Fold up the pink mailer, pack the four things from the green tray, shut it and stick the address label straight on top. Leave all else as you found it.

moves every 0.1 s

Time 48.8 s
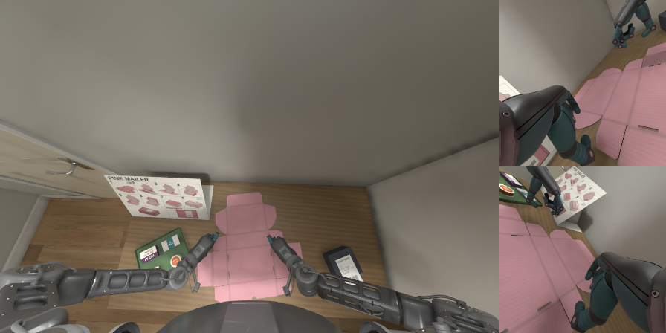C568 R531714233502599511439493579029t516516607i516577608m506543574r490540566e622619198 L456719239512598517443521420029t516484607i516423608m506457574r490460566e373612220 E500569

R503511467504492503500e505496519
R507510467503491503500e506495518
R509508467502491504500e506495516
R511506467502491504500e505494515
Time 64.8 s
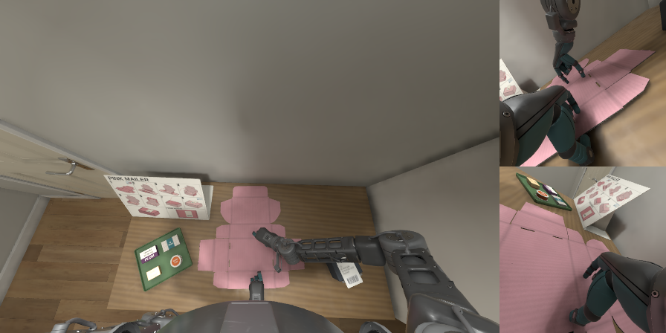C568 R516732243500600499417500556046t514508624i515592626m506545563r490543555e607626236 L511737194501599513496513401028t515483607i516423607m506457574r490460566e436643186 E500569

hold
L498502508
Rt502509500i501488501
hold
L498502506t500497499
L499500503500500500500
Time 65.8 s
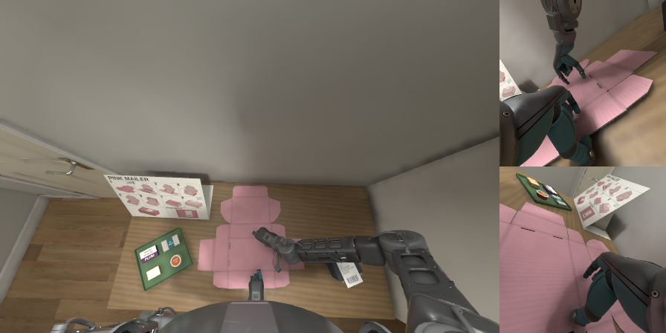C568 R516732243500600499417500556046t514508624i515593626m506545563r490543555e607626237 L510736195501599513496513401030t517485607i516423607m506457574r490460566e434643187 E500569

L499498508t499496499
L499498508
L499498508
Rt502510500i501487500 L499496508t498495498
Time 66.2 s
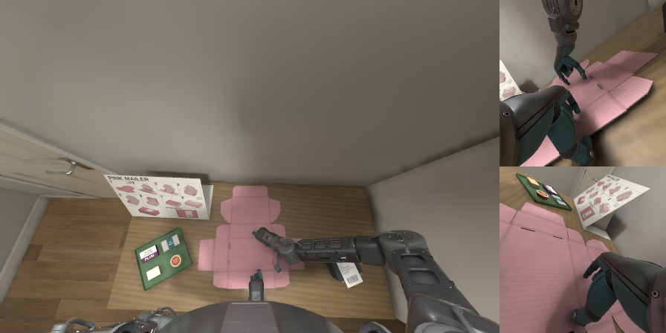C568 R516732243500600499417500556046t513508624i515593626m506545563r490543555e607626237 L510735195501599513496513401030t517485607i516423607m506457574r490460566e434643187 E500569

L498492509
L498487510
Rt502508500i500488501 L499484512
Rt502505500i501491501 L499482515t498495498
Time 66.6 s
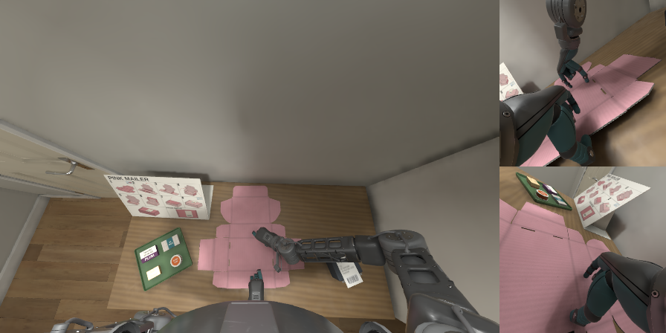C568 R516732243500600499417501556046t513508624i515593625m506545563r490543555e607626237 L510731196501599513496513401029t517484607i516423607m506457574r490460566e431643187 E500569

Rt502502501i501493501m500500501r500500501 L499481518
Rt502500501i501495501m500500502r500500502 L498482522
Rt501499501i500496501m500499503r500499503 L498484525t498496497
Ri500497501m500499504r500499504 L498487528
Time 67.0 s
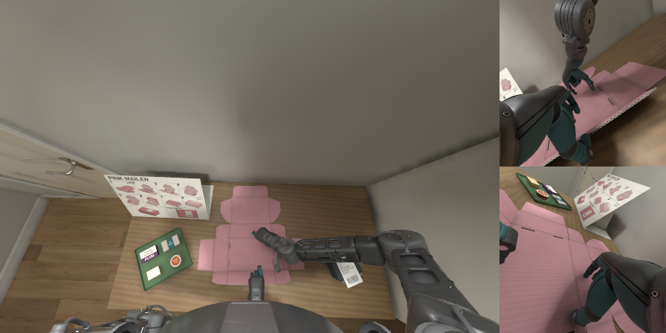C568 R516732243500600499417501556046t514508624i515593625m506545564r490543557e607626237 L510724201501599513496513401027t516483607i516423607m506457574r490460566e426643188 E500569

Rt501498501i500498501m500499504r500499504 L498491530e493502514
Rt501499500i500497500m500500503r500499503 L498496530t499499499e496503516
Rt502502501i501494501 L499500529t499500500
Rt502505500i501491501m500500499r500500498 L499504528t499501500
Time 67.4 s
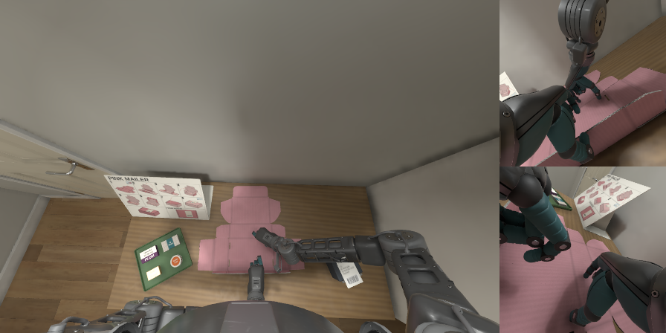C568 R516732243500600499417501556046t514507624i515592625m506544568r490541561e607626237 L510721213501599514496514401025t515480605i516423607m506457574r490460566e424644193 E500569

Rt501504500i500493501m500500497 L499507526t499502500
Rt501503501i500494501 L498512522t500502500
Rt501502501r500501499 L499517515t500502500
L499516509t500502500
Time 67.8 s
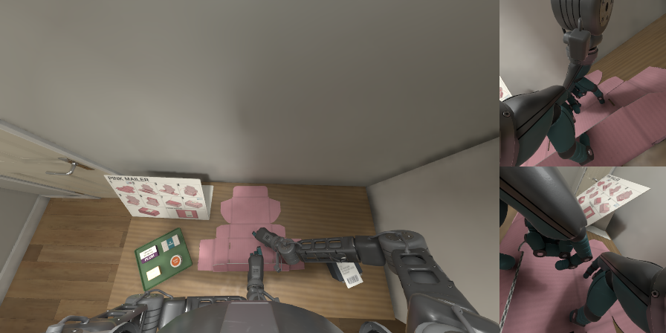C568 R516732243500600499417501556046t514507625i515592626m506544566r490542559e607626237 L510725221501599514496514401027t515482606i516423607m506457574r490460566e425645197 E500569

Rt501504500
Rt501505500i500492501m500501499r500500499 L500500494t501502500
Rm500501498r500500498 L499493481t502503500
Rt502506501r500501498 L499490469e499498488
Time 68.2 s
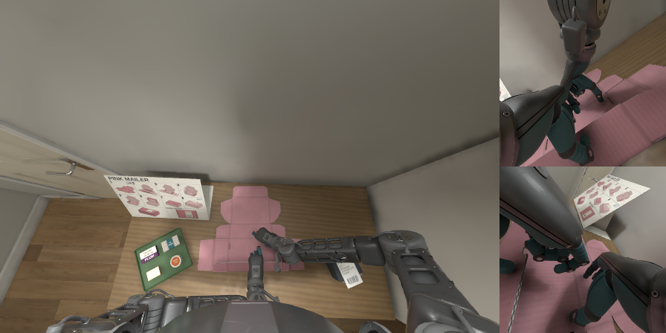C568 R516732243500600499417500556046t514507624i515592626m506545565r490542558e607626236 L510726221501599514496514401027t515483606i516423607m506457574r490460566e425644196 E500569

Ri501490501 L500491464t501502500e501498487
Rt502508500m500500499 L500491464
Ri501489501 L500485464
L500484471
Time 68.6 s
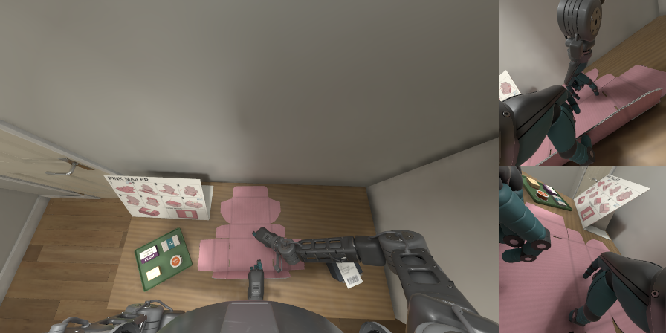C568 R516732243500600499417500556046t514507624i515592626m506545563r490543556e607626236 L510721205501599514496514401029t516484607i516423607m506457574r490460566e425643190 E500569

Rr500500499 L500490484t500499500
hold
hold
hold
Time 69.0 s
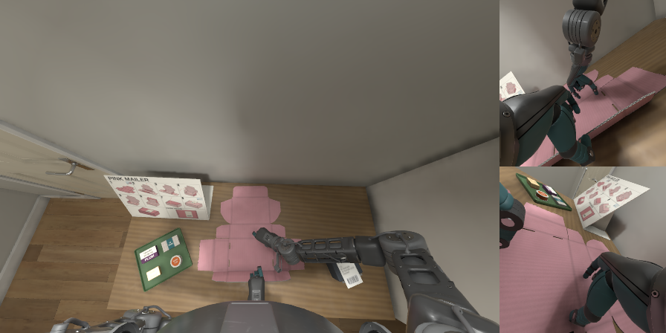C568 R516732243499600499417500556046t514507624i515592626m506545563r490543555e607626236 L510719202501599514496514401028t516483607i516423607m506457574r490460566e424643188 E500569

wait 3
L499501499
hold
hold
L500500499
hold
L497498499t499504504i499495506
L483492498502503500500t499508512i498487517
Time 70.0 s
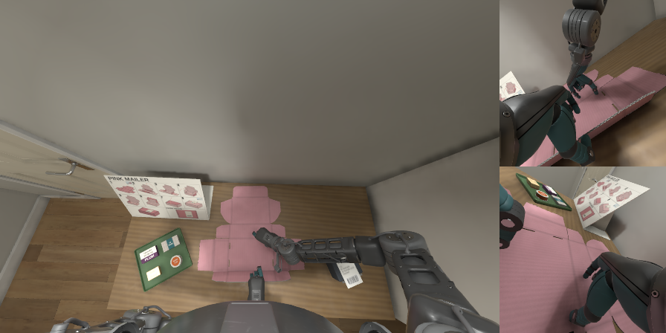C568 R516732243499600499417500556046t514507624i515592626m506545563r490543555e607626236 L510719202501599514496514401028t516483607i516423607m506457574r490460566e424643188 E500569

L466485498505506500500t499512516i499487517
L452483498507509499500t501509512e449488512
Rt501510500i500486500 L449485499507509499500e447484515
L446488499508510499500t501502502e448480516
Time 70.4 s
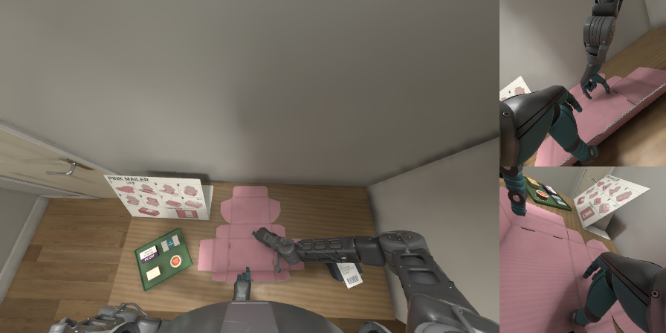C568 R516732243499600499417500556046t514507624i515592626m506545563r490543555e607626236 L494712202504598521486522403048t516496624i515409626m506457574r490460566e406638192 E500569

L446489498508510499500t501501501e450476514
Rt502509501i501489501 L444489499508510498500e451472514
Rt502506501i501491501 L448490499507510498500t498501500e457472513
Rt501504501i500494501r500500501 L466493499505506499500
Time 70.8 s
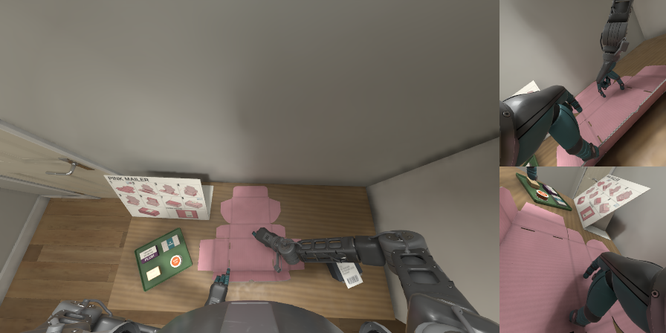C568 R516732243500600499417500556047t514507624i515592625m506545563r490543555e607626236 L472708202509595530473532409049t517497625i515409626m506457574r490460566e387628197 E500569

Rt501502501i500496501m500500501r500499502 L487498499
Rt501502500m500499502r500499503 L500500499501500500500
Ri500497500m500499503r500499503
Rt501504500i500493500
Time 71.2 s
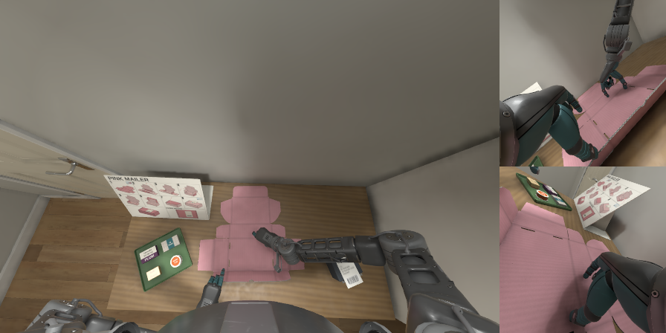C568 R516732243499600499417500556046t514507624i515592626m506544565r490542558e607626236 L469707202510594532471534410049t515497625i515409626m506457574r490460566e385626198 E500569

Rt501506501i500492501m500501500r500500499 L500506499
Rt501504501i500493501 L499516501499501500500
Rt501502501i500495501m500500499 L498524502499502500500
Rt501501501i500496501m500499501r500500501 L497527503499502500500
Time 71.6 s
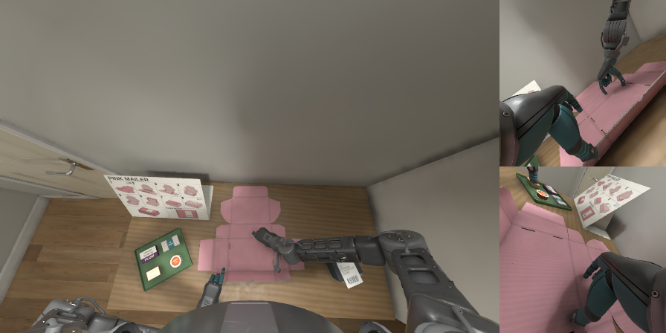C568 R516732243500600499417501556047t514507624i515592625m506545565r490542557e607626237 L469712202511594532470533411049t515497625i515409626m506457574r490460566e386627199 E500569

L498527501499502500500
Rm500500502 L498527501499502501500
Rt502503500i501493500m500500501 L496524506499505501500
Rt502507500i501490501m500500499r500500499 L492520514497509501500
